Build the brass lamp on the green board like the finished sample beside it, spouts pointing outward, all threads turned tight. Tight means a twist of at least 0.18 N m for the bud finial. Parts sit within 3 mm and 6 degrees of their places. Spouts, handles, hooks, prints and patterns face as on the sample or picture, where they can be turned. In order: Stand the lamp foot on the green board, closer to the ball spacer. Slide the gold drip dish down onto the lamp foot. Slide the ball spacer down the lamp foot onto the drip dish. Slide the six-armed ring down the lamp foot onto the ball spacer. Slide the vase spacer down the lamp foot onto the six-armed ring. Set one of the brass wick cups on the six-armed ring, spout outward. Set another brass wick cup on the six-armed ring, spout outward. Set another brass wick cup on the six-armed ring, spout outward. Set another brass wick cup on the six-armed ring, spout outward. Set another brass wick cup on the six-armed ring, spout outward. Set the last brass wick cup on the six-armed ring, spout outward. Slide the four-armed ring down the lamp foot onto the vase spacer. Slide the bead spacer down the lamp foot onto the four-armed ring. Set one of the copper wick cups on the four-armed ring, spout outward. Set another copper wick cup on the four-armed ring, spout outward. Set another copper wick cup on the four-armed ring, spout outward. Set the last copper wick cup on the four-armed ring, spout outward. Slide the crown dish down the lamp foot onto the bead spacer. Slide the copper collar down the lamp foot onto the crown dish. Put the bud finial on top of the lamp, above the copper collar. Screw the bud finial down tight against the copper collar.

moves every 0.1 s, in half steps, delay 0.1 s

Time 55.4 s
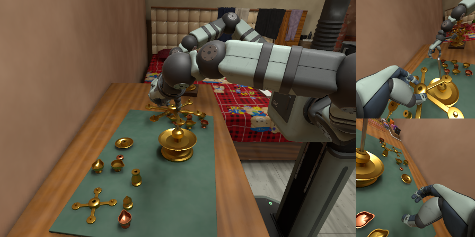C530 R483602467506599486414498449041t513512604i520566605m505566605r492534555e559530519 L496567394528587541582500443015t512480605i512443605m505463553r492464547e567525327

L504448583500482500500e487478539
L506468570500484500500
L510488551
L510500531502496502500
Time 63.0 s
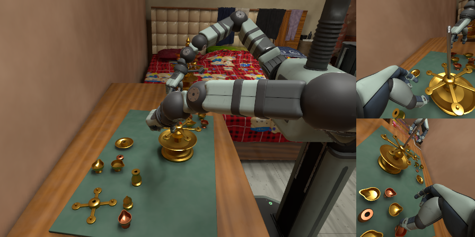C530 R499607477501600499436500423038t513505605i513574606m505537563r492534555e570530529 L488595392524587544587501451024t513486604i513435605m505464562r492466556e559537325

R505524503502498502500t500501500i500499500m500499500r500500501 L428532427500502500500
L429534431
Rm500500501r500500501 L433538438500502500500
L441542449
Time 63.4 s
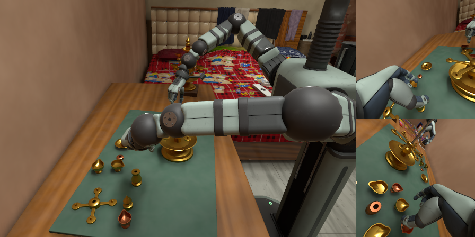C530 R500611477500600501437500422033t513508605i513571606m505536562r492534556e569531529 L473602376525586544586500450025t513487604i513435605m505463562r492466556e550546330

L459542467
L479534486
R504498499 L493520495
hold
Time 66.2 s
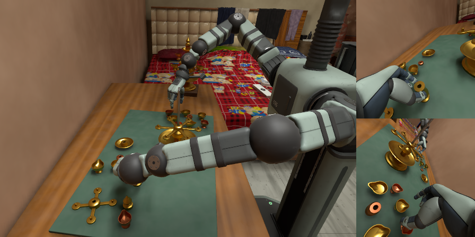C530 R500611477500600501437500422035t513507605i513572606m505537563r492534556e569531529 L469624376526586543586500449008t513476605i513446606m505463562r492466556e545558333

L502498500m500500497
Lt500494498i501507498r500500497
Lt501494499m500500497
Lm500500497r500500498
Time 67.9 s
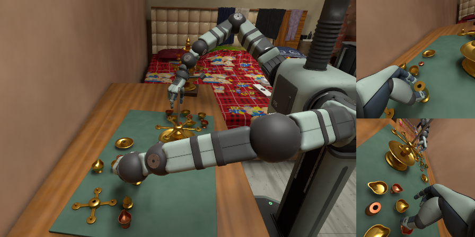C530 R500611477500600501437500422035t513507605i513572606m505537563r492534556e569531529 L469621376526586543586500449007t513475604i514448605m506462553r492464547e546555332

L521412514500504500500t501488496i501512496
L528398519500506500500t502488497i502512496
L533392524500506498500e524448497
L538392527
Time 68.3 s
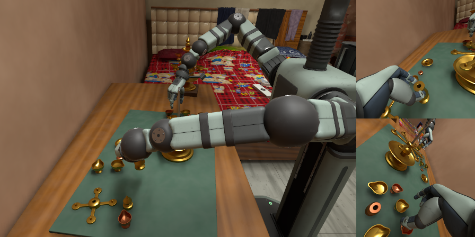C530 R500611477500600501437500422035t513507605i513572606m505537563r492534556e569531529 L473606379527586543585500447005t513474604i513449605m506462553r492464547e549546331

L544398534t502488496
L547402542502498500500
L548404547502496498500
L547404554502496498500
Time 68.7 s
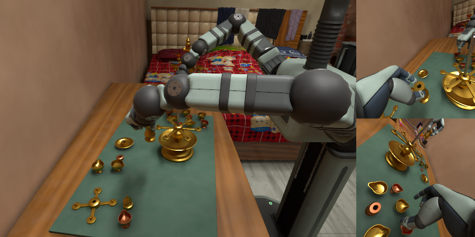C530 R500611477500600501437500422035t513507605i513572606m505537563r492534556e569531529 L482582388528586543584500446005t513474604i514449605m506462553r492464547e559532329

L544408556
L540410557500498500500
L538414560
L541424561502498498500
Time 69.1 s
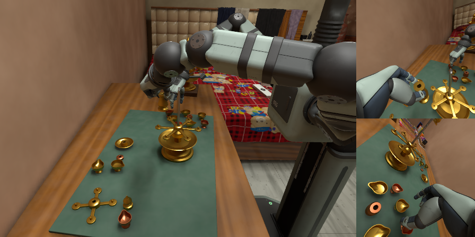C530 R500611477500600501437500422035t513507605i513572606m505537563r492534556e569531529 L491563400527586544586499448006t513474604i514449605m506462553r492464547e564523333

L538446556
L531474543
L520494527
L508500511
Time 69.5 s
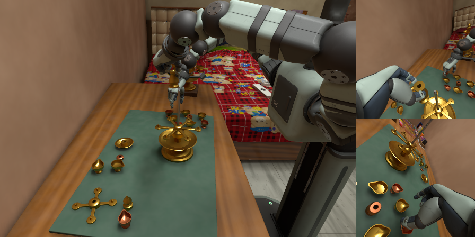C530 R500611477500600501437500422035t513507605i513572606m505537563r492534556e569531529 L497554411528585545586498449006t513475604i514449605m506462553r492464547e566519336

hold
hold
hold
hold
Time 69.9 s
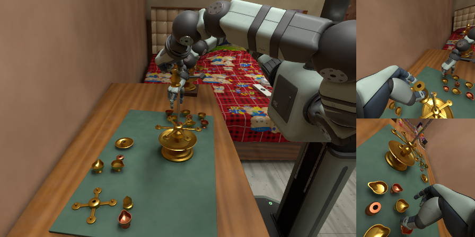C530 R500611477500600501437500422035t513507605i513572606m505537563r492534556e569531529 L498554411528585545586498449006t513475604i514449605m506462553r492464547e566519336

hold
L504500497t503488496
hold
hold
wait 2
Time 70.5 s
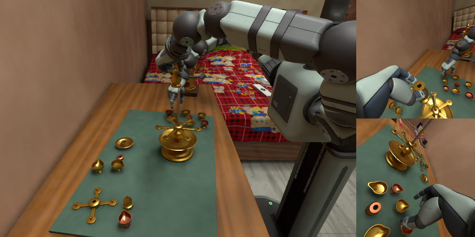C530 R500611477500600501437500422035t513507605i513572606m505537563r492534556e569531529 L498554411528585545586498449006t514475604i514449605m506462553r492464547e566519336

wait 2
L505498507500500502500
L512500518503500504500
L515502525503500504500
L518506527503500504500
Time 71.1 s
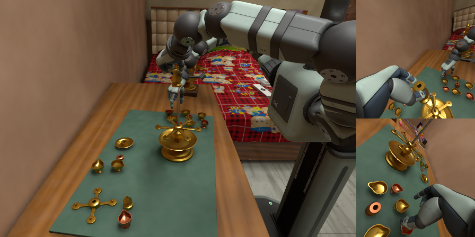C530 R500611477500600501437500422035t513507605i513572606m505537563r492534556e569531529 L499555414527585546586500449006t514475604i514449605m506462553r492464547e566519336

L512512520
L508514509
L504514499
L502512498
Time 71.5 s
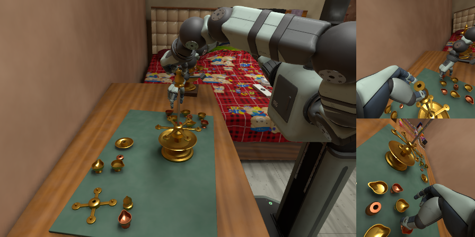C530 R500611477500600501437500422035t513507605i513572606m505537563r492534556e569531529 L501557418526585546586502449006t514475604i514449605m506462553r492464547e565520335

L502512498
L502510500
L504506499
hold
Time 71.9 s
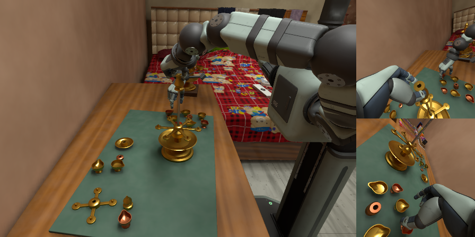C530 R500611477500600501437500422035t513507605i513572606m505537563r492534556e569531529 L501560417526585546586502449006t514475604i514449605m506462553r492464547e565521335

hold
L502496498
L502498498
L502508498
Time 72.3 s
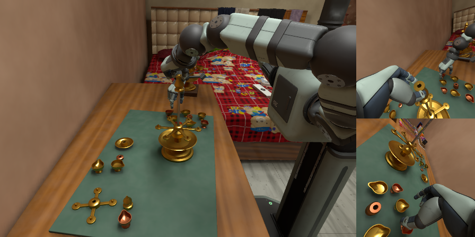C530 R500611477500600501437500422035t513507605i513572606m505537563r492534556e569531529 L501560417526585546586502449006t514475604i514449605m506462553r492464547e565521335

L504522499
L502540498
L502556498e479528488
L502574498e475536487
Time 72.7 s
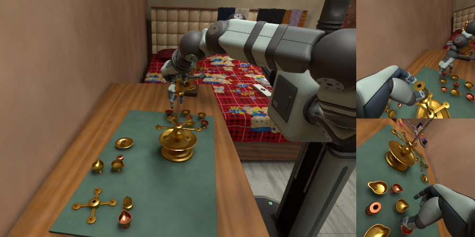C530 R500611477500600501437500422035t513507605i513572606m505537563r492534556e569531529 L500567417526585546586502449006t514475604i514449605m506462553r492464547e562524333

L502586500502500500500e475536489
L502584500
L504576499
L502560500
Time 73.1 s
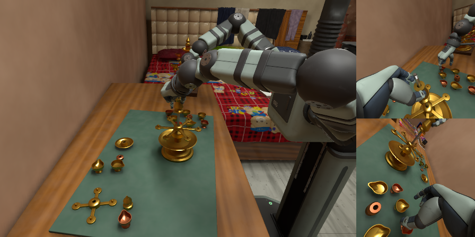C530 R500611477500600501437500422035t513507605i513572606m505537563r492534556e569531529 L501582417526584547586502449006t514475604i514449605m506462553r492464547e559529332

L502544500
L502526500
L502518498t501490498i501509497
L502508500t500497499i500503499
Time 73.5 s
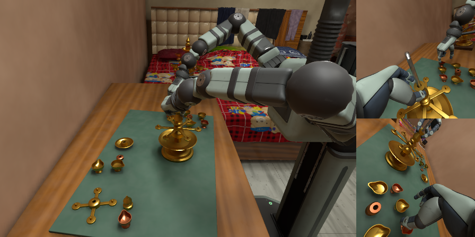C530 R500611477500600501437500422035t513507605i513572606m505537563r492534556e569531529 L501593417526585547586502449006t514475604i514449605m506462553r492464547e556534331

Lt500501500i500499500
L504496499
Lt500501500i500499500
Lt500501500i500499500
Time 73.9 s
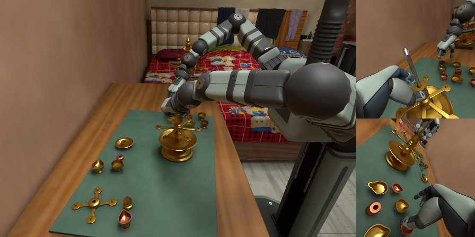C530 R500611477500600501437500422035t513507605i513572606m505537563r492534556e569531529 L501594417526585547586502449009t514477604i513448605m506462553r492464547e556534331

Lt500503500i500497500
Lt500507500i500491500m500501503r500501502
Lt500512500i500488500m500500505r500502505
Lt499509500i499490500m500500505r500502506
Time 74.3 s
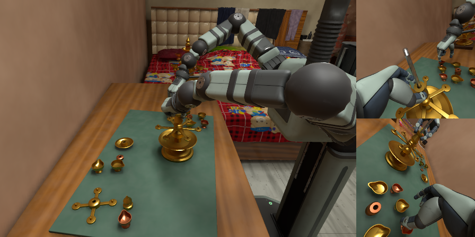C530 R500611477500600501437500422035t513507605i513572606m505537563r492534556e569531529 L501594417526585547586502449016t514481604i513442605m506463554r492465548e556534331

Lt499504500m500500505r500501505
Lm500500504r500500504
R500494502498500498500 L501496496m500501504
R495484507495500495500 L498484490
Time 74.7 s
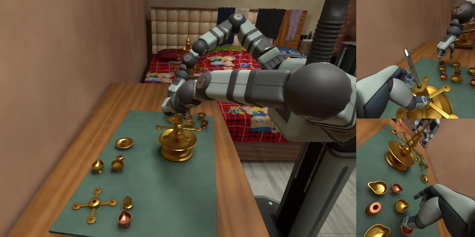C530 R500611477500600500437500422035t513507605i513572606m505537563r492534556e569531529 L501594417526585547586502449026t513487604i513435605m506463560r492466554e556534331

R488472513492500489500 L493470483
R485466517486500482500 L487458476500496500500
R483474518482500479500 L484458471500490500500t500503500i500497500
R488498513482500479500 L482470469498482500500t500506500i500493500
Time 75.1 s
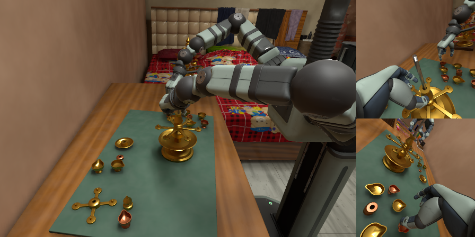C530 R497606480510599492437500422035t513507605i513572606m505537563r492534556e568532529 L498587413525584547587502451025t513487604i512435605m506464562r492466555e559531330

R495520503486500482500 L478484472498476500500t500506500
R502534498492500489500 L476490472500468500500
R505532495 L474498471500464500500
R505520497498500498500 L471502469498462500500
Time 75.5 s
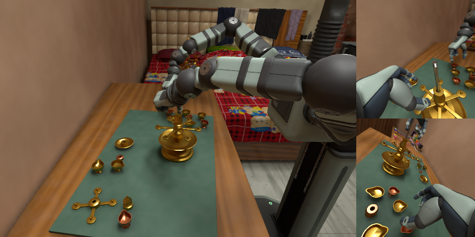C530 R496610480520597484437500422035t513507605i513572606m505537563r492534556e564537529 L493584408516585551595501469034t513493604i512428605m506464562r492466555e562530328

L467506470498462500500
R502498500 L462514471498460500500e488504511
L456520472498462500500
L451526471498462500500
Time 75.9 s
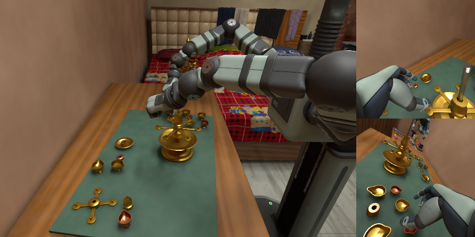C530 R497612480521596483437500422035t513507605i513572606m505537563r492534556e563538529 L484587401501585552600501497034t513493604i512428605m506464562r492466555e560530330

L450528473500462498500
L451530477500462498500
L453530479498462500500
L456530482498462500500
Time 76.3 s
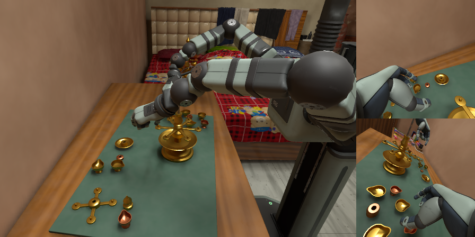C530 R496612480521596483437500422035t513507605i513572606m505537563r492534556e563537529 L473593396488586550597500524034t513493604i512428605m506464562r492466555e555530337

L458528486500460500500
L459530488500460500500
L459530488500462500500
L461528489500462500500
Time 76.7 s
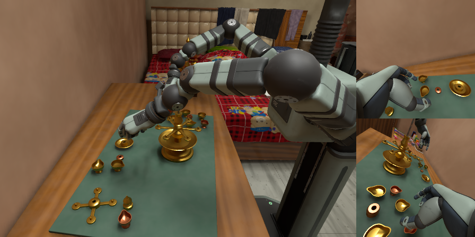C530 R496612480521596483437500422035t513507605i513572606m505537563r492534556e563537529 L463599393474586544586500550034t513493604i512428605m506464562r492466555e548533347

L462530491498462500500
L460532492498462500500
L458534492500462500500
L458536494500464500500
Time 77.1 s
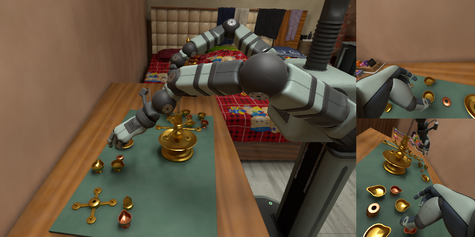C530 R496612480521596483437500422035t513507605i513572606m505537563r492534556e564537529 L454606391464587534569500572034t513493604i512428605m506464562r492466555e540539361

L462538495500468500500
L469536500500476500500
L480528500500486500500
R504498497 L492514500500494500500
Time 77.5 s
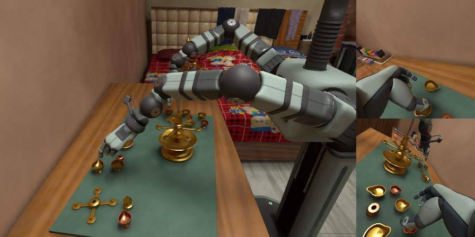C530 R496612480521596483437500422035t513507605i513572606m505537563r492534556e564537529 L446614390458587526553500585035t513493604i512428605m506464562r492466555e536549373

L500502498
hold
hold
hold
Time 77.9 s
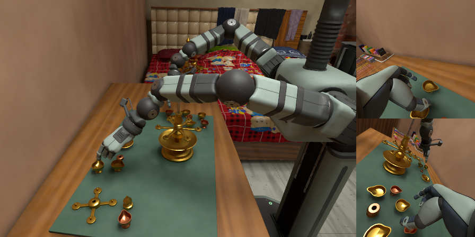C530 R497612480521596483437500422035t513507605i513572606m505537563r492534556e564537529 L445615390457587526551500586035t513493604i512428605m506464562r492466555e536550374

L494506491
L487514484
L478528482
L472540483t500497500i500502500
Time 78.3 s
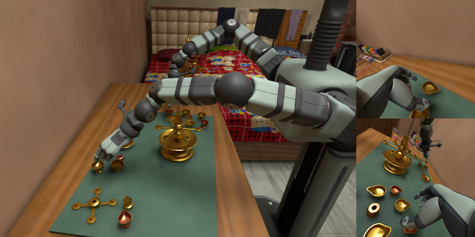C530 R497612480521596483437500422035t513507605i513572606m505537563r492534556e564537529 L442618388457587526551500586035t513493604i512428605m506464562r492466555e535554375

L475544495t500493500i500506500
L480540504
L489528506i500506500
L495518505500500502500t500496500i500505500
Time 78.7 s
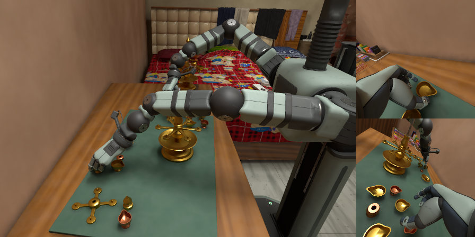C530 R496612480521596483437500422035t513507605i513572606m505537563r492534556e564537529 L436627388458587526552500586026t513487604i512434605m506464562r492466555e534566383

L500508500i500505500
Lt500497500i500505500
Lt500500501i500501500
Lt500495500i501504500r500500499
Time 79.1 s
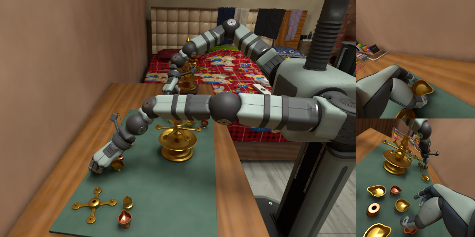C530 R497612480521596483437500422035t513507605i513572606m505537563r492534556e564537529 L436628389457587526552500586023t513486604i512437605m506464562r492466555e534569384

Lt500491499i501507499m500500497r500500497
hold
Lt501490498i501509498
Li501510498m500500497r500500498
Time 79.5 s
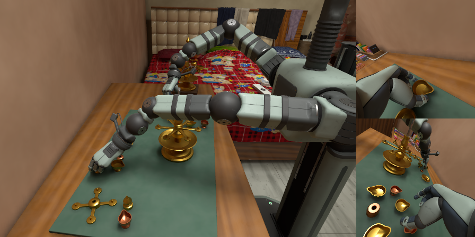C530 R497612480521596483437500422035t513507605i513572606m505537563r492534556e564537529 L436628389457587526552500586021t513484605i513438605m506464559r492466552e534569384

Lr500500498
Li501509499m500500497r500500498
L507496496
Lm500500497r500500498
L507496496
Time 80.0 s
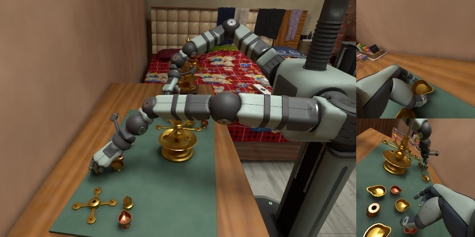C530 R497612480521596483437500422035t513507605i513572606m505537563r492534556e564537529 L436628389457587526552500586020t513484604i513438605m506463556r492466550e534568384

hold
Lm500499498r500499498
hold
L505494497
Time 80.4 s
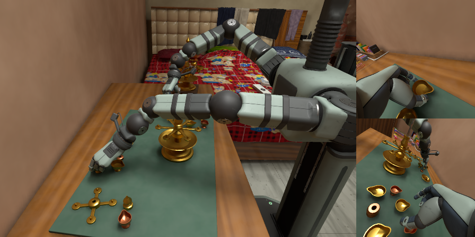C530 R497612480521596483437500422035t513507605i513572606m505537563r492534556e564537529 L436628389457587526552500586021t513484604i513438606m506463553r492465548e534568383

L505484497
L514468489
L529452482500504500500e498436441
L546436473500508500500e507416413
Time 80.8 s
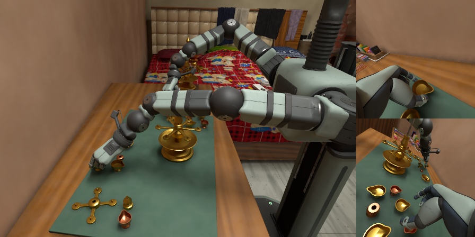C530 R496612480521596483437500422035t513507605i513572606m505537563r492534556e564537529 L438622387457587526552500585021t513484604i513438606m506462553r492465547e534560377

L559424468500510500500r500499500e520412404
L568420464500512500500e532414406
L572418463500512500500
L574420461500512498500
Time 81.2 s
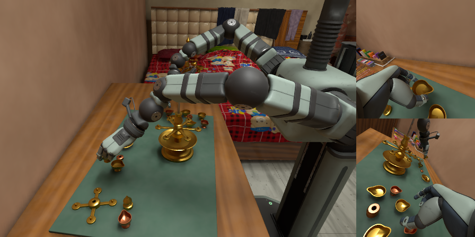C530 R497612480521596483437500422035t513507605i513572606m505537563r492534556e564537529 L451606380459586529559501581021t513484604i513438606m506462553r492464547e541540356

L571420459500512498500
L571420459500514500500
L573420459500514500500
L574418463500512498500
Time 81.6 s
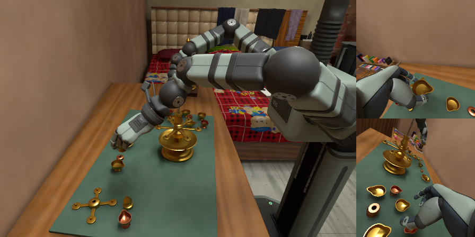C530 R497612480521596483437500422035t513507605i513572606m505537563r492534556e564537529 L466589372462586533566501575021t513484604i513438606m506462553r492464547e554528340

L575418467500512498500
L576418473500514498500
L579418476500516500500e571486445
L578418482500516500500
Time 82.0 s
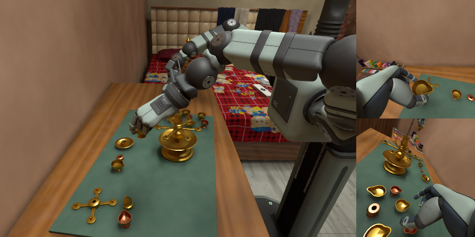C530 R497612480521596483437500422035t513507605i513572606m505537563r492534556e563537529 L482572366466587536573501568021t513484604i513438606m506462553r492464547e570522327

L580420490500516498500
L582422504500516498500
L585426518500518500500
L584432532500520500500
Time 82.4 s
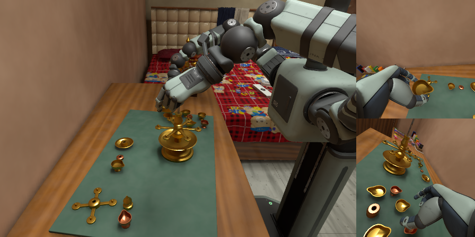C530 R497612480521596483437500422035t513507605i513572606m505537563r492534556e563537529 L499555367470587540581501558021t513484604i513438606m506462553r492464547e584520321

L579442549500520500500
L575458567498522498500e518484511
L563480581498522498500e501484516
L549506590500520498500e490484520
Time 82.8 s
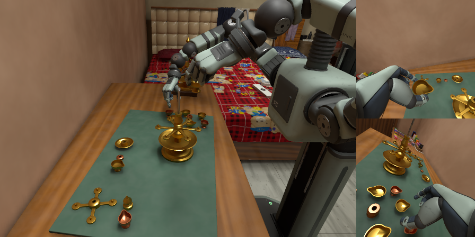C530 R497612480521596483437500422035t513507605i513572606m505537563r492534556e563537529 L514547378476587543588501547021t513484604i513438606m506462553r492464547e590517321

L533530595502520500500
L516552591500518500500
L503568585500516500500
L494576581500514500500
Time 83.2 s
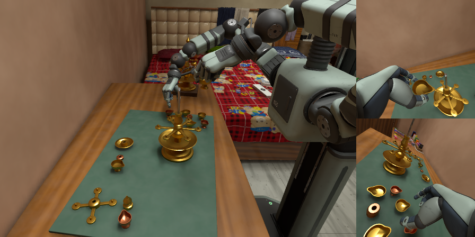C530 R497612480521596483437500422035t513507605i513572606m505537563r492534556e563537529 L519557400483587546594501533021t513484604i513438606m506462553r492464547e584513329

L486580574502512500500
L484582571502512500500
L484586571500510500500
L485584568500510500500
